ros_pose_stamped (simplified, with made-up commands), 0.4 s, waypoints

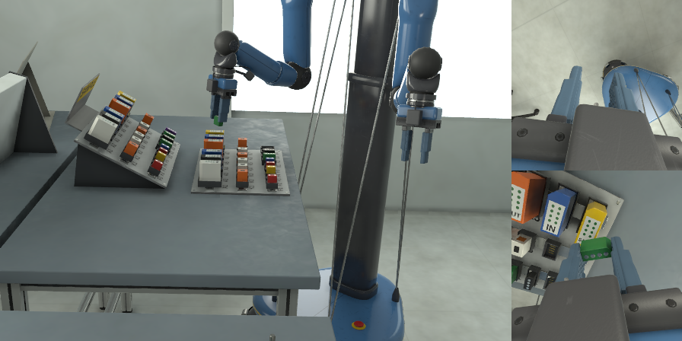R 348 -271 113, 10 -3 -99, -26 -96 1, 35. L 361 384 143, 17 10 -98, 12 -99 -8, 36. Base. Camera 1663 950 588, -73 -59 -34, -64 77 4
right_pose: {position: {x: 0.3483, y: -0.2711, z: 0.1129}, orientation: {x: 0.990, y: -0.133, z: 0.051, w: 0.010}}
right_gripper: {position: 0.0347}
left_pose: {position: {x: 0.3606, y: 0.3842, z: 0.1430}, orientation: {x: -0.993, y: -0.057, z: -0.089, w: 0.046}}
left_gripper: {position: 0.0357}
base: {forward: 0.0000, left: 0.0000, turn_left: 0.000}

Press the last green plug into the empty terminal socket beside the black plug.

right_pose: {position: {x: 0.3066, y: -0.1681, z: 0.0998}, orientation: {x: 0.979, y: 0.203, z: 0.022, w: 0.002}}
right_gripper: {position: 0.0000}
left_pose: {position: {x: 0.3604, y: 0.3843, z: 0.1430}, orientation: {x: -0.993, y: -0.057, z: -0.089, w: 0.046}}
base: {forward: 0.0000, left: -0.0001, turn_left: 0.000}
